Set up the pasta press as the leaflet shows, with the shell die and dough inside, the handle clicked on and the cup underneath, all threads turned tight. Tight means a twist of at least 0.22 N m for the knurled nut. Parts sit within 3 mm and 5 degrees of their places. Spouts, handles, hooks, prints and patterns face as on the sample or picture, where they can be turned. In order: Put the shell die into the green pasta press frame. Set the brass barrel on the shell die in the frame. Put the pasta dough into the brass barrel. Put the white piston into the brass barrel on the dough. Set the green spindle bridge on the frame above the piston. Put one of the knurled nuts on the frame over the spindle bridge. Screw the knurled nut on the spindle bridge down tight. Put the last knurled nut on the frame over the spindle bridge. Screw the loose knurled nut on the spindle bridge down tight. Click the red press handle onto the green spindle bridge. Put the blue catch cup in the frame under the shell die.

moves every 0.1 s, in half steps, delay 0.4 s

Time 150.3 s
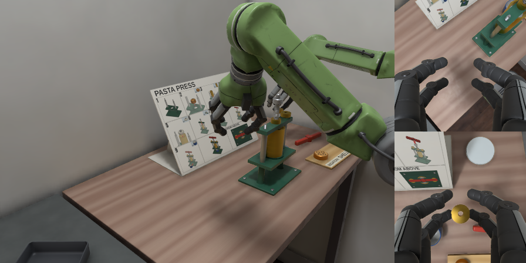C522 R570590537468588534573500568021t518482646i518519646m482519647r482481647e647535462 L518563421495586551600500509038t518527647i518473646m482473646r482527646e580554368

R470446460500484500500m500469485
R454448439500476500500
R445450427500472500500
R439452424500470500500r500530485
R439454424500468500500
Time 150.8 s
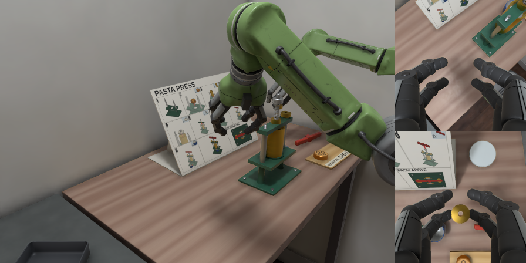C522 R567584534466588533570500571021t518482646i518519646m482519647r482481647e646534462 L518563422495586551600500509038t518527647i518473646m482473646r482527646e580554368

R440454423498468499500e469484489
R445456423497468501500m500469484e468492491 Le496500502
R449458420499466502500r500531485e472486489
R459462422500464500500e477482487
R472468424500462500500e484484488
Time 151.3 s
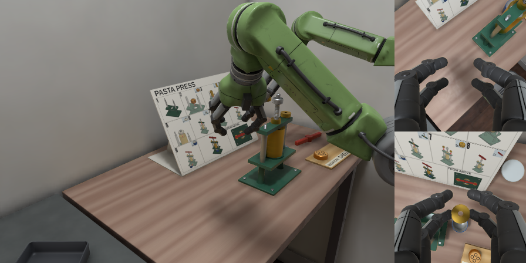C522 R551571514459588523548499588021t518482646i518519646m482519647r482481647e641528457 L517563421495586551600500509038t518527647i518473646m482473646r482527646e580554368

R478472425499462502500e485488489
R480474426497462501500m500468484e485488489
R483480428498462499500
R487486433500464500500
R500500440500464500500
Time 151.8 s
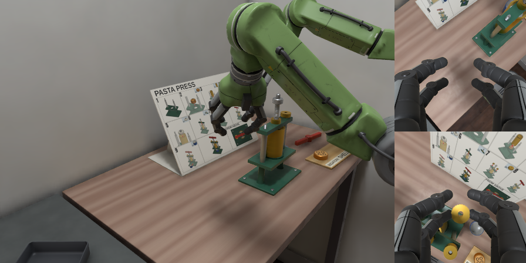C522 R538562493453588508516499599021t518482646i518519646m482519647r482481647e635525453 L517563421495586551600500509038t518527647i518473646m482473646r482527646e580554368

R513512448498462499500
R523522451498462499500
R526526455499462502500
R526530458499464502500
R524530461498466499500
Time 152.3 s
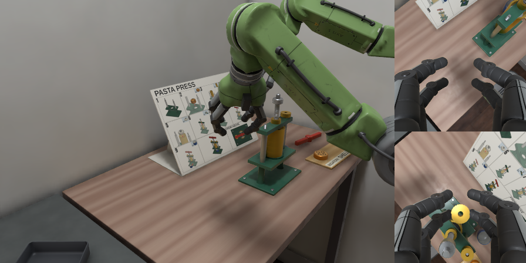C522 R535559474454588492481499598021t518482646i518519646m482519647r482481647e633523450 L517563421495586551600500509038t518527647i518473646m482473646r482527646e580554368

R520530470498474499500
R513530482500484500500r500532484
R507516492
hold
hold
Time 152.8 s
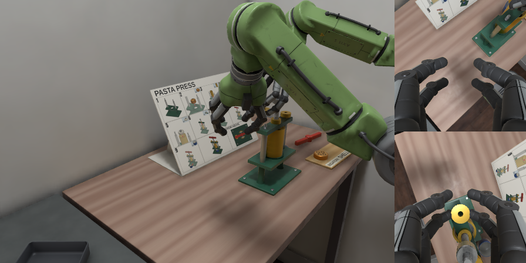C522 R541567461459588476449500586021t518482646i518519646m482519647r482481647e636527448 L518563421495586551600500509038t518527647i518473646m482473646r482527646e580554368

Rm500467483
hold
hold
hold
R504498500
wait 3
R501506498
R500516496
R502518497r500533484
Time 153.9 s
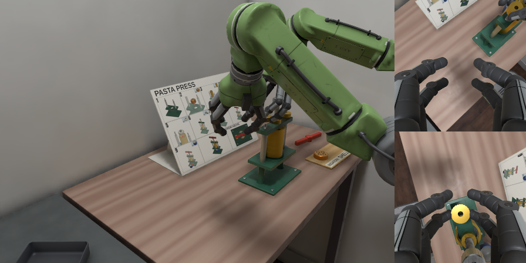C522 R542570460460588475445500584021t518482646i518519646m482519647r482481647e637529447 L517563421495586551600500509038t518527647i518473646m482473646r482527646e580554368

R503516499
R503510499
hold
hold
Rt500494500i500506500m500472485r500527486
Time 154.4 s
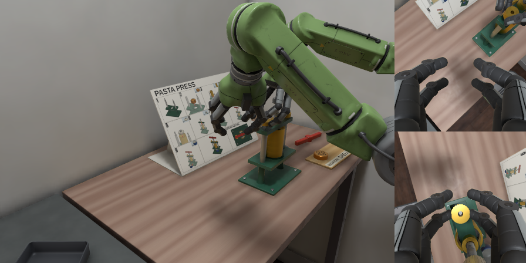C522 R541574459461588475445500584021t518482646i518519646m482519647r482481647e637531447 L517563421495586551600500509038t518527647i518473646m482473646r482527646e580554368

Rt500490500i500509500m500477486r500523487
Rt500492500m500478487r500521488
Rm500479488r500520489
Rm500481490r500518490
R504496500500500500500m500482492r500517492
Rm500483493r500516493
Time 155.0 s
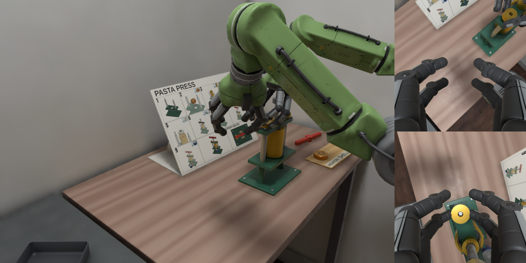C522 R541575459460588475445500584030t518477646i518523646m482519646r482481646e637531447 L517563421495586551600500509038t518527647i518473646m482473646r482527646e580554368

Rm500485494r500514494
Rm500486494r500513495
Rm500487495r500512496
Rm500489496r500510497
Rt500497500i500503500m500493498r500506498
R504498500m500495499r500505499
Rt500498500i500502500m500496499r500503499
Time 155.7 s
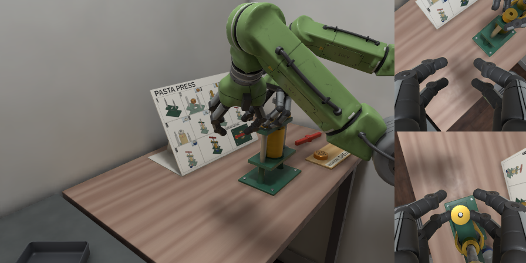C522 R541575459461588474445500584039t518473646i518527646m482520644r482480644e637531447 L517563421495586551600500509038t518527647i518473646m482473646r482527646e580554368

Rm500498499r500501500
Rm500499500r500500501
Rm500501501r500498501
Rm500503501r500497501
Rm500504501r500495501
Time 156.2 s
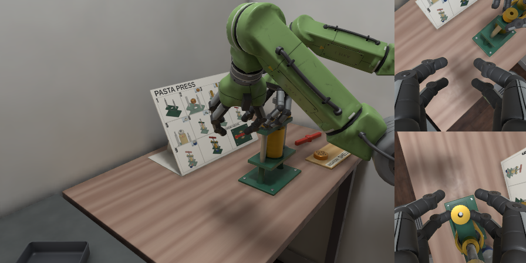C522 R541575459461588475445500584044t518470646i518530646m482521644r482479644e637531447 L517563421495586551600500509038t518527647i518473646m482473646r482527646e580554368

Rm500506501r500494501
Rm500506501r500494501
Rm500505501
hold
hold
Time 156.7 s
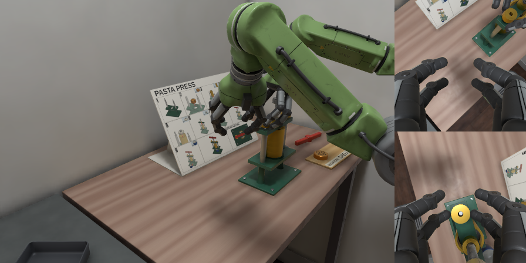C522 R541575459461588475445500584044t518470646i518530646m482524646r482475646e637531447 L518563421495586551600500509038t518527647i518473646m482473646r482527646e580554368

R503476502 L512498511495506502500t500495500i500505500m500505500r500495500
R503448502t500502500i500498500m500498500r500502500 L520498525491514504500
R509424505t500503499i500495499m500495499r500505499 L526498540485522506500t500495500i500505500m500505500r500495500
R516410512t500502500i500498500m500498500r500502500 L532500548483528506500t500496499i500505499m500505499r500495499
R531410527t500502499i500497499m500496499r500504499e500472516 L537498553480530507500t500486495i500519493m500519493r500481493
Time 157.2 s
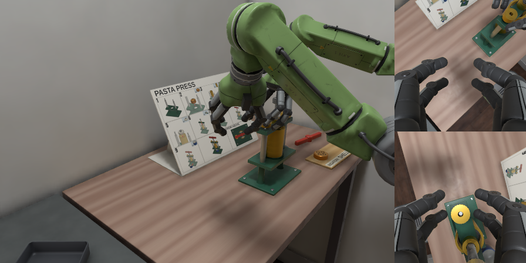C522 R541574459461588475445500584044t518470646i518530646m482530647r482470647e637531447 L518563422495586551600500509038t518527647i518473646m482473646r482527646e580554368

R548424541t500506499i500492498m500492498r500508498e506488522 L538498554480530507500t500496499i500505499m500505499r500495499e502478522
R563454554t500500501i500501500m500501500r500499500 L538498554480530507500t500503502i500497502m500497502r500503502
R573484567i500503501e527516529 L537500556479530504500t500507503
R579504572498498499500t500497501e529530530 L536498555480530507500r500506502
R578520574 L536500555482530508500
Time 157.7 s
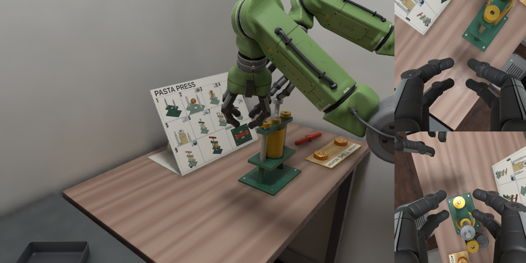C522 R546553463460588475446499584037t518473646i518526646m482526646r482474646e637523448 L525563433501593537599505484011t518514644i518487643m482487643r482513643e581547375

R574530572 L537500553480530507500i500499500m500499500
R571540570e530528524 L538500551480530507500
R562552565 L537504553483530506500
R552564562 L534512549483528506500
R544568560 L527532538486522504500
